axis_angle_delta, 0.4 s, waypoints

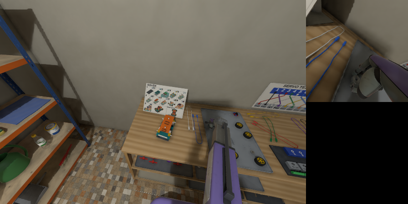R 754 -223 829, 0 0 -100, 98 -18 0, 18, tips 15 30 121, 24 61 123, 6 64 123, -8 28 67, -17 30 58. Base. Camera 40 184 1680, 75 13 -65, 17 -99 0

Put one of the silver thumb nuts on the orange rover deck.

position: -3.1 10.0 4.2; rotation: 0.03 -0.01 1.00 16.8; gripper: 0.3; thumb: 0.1 1.2 -0.4; index: 0.0 -0.4 -0.1; middle: 0.0 -0.7 -0.3; ring: 0.0 0.0 -0.4; little: 0.0 0.1 0.0
base: 0.0 0.0 0.0
